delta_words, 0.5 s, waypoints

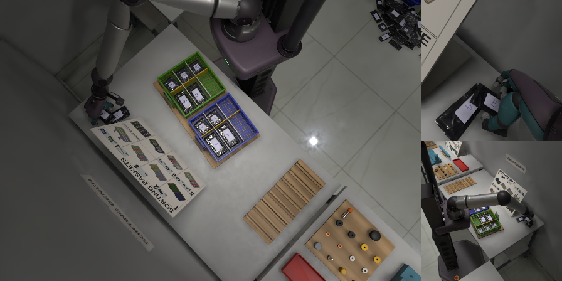R -462 1181 307, 0 100 0, -64 0 -77, 41, tips 15 8 117, 15 85 118, 6 44 74, -10 40 66, -21 39 60. Base. Camera 1972, 0 99 16, 100 0 0

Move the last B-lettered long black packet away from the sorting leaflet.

R right 1 down 16 near 1 tipaway 0 close 9t501507491i502493490m499500500r500500500l500500500 B500500500
